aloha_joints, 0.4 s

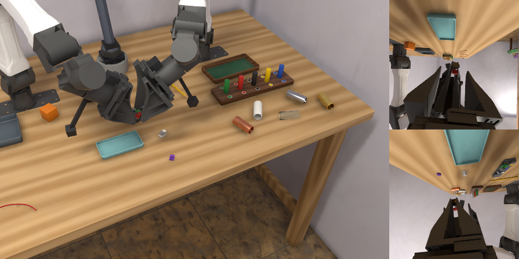R joints 20 3 114 28 47 -54, 388 -80 110, 14 79 -60, -99 9 -12, 10. L joints 34 17 99 21 43 -47, 388 -49 126, -3 -86 -50, 99 -11 13, 56. Camera 1088 -295 756, -64 36 -68, 47 88 3
[0.602, 0.303, 1.722, 0.373, 0.754, -0.818, 0.75, 0.357, 0.058, 1.995, 0.488, 0.813, -0.938, 0.13]

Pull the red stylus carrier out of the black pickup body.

[0.605, 0.308, 1.706, 0.380, 0.756, -0.815, 0.75, 0.357, 0.058, 1.995, 0.488, 0.813, -0.938, 0.00]
